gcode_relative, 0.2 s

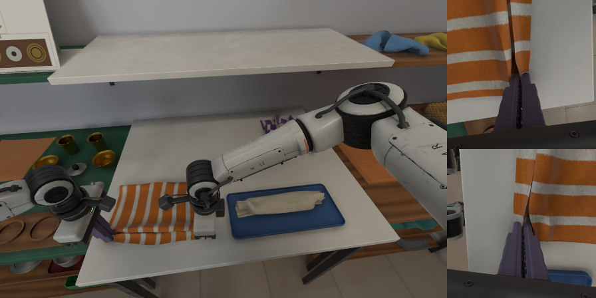R 376 -10 804, 0 1 -100, 99 -14 0, 2. L 412 275 804, 0 0 -100, -100 8 0, 3. Base. Head -10 45. Camera 149 -14 1366, 70 -12 -71, -17 -99 0

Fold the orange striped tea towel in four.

T1 G91 G1 X1.9 Y0.6 Z6.0 A0.0 B-0.7 C0.5 S0.0
T2 G91 G1 X-0.2 Y0.0 Z7.0 A-0.1 B-0.7 C0.2 S0.0
